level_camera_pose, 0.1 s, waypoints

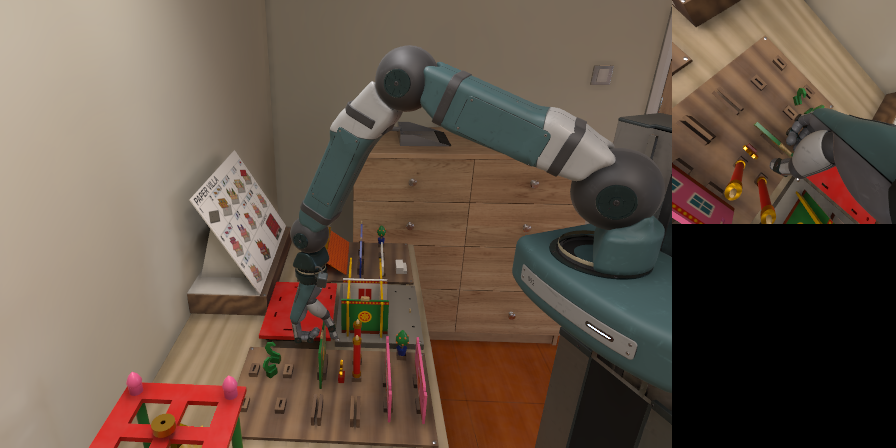R -21 651 849, 61 79 -4, -79 61 5, 12, tips 15 39 125, 23 64 93, 5 67 98. Base. Camera 745, 0 42 91, 100 1 0
R495663462561579496421561505012t500500500i500500500m500500500 B500500500

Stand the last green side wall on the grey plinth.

R496669462560580497420560503012i500499501
